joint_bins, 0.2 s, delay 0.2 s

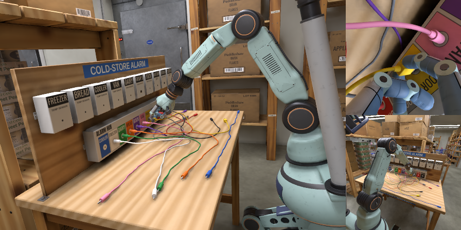R joints 9 11 106 36 13 -45, 605 -66 67, 65 1 -76, 76 6 64, 19, tips 0 28 102, 12 0 143, -12 -1 142. Torso joints 81. Base. Camera 103 909 371, 37 -89 -26, -93 -36 -8

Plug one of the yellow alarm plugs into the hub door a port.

128 128 128 131 126 125 37 128 128 128 128 128 128 128 128 128 128 128 128 128
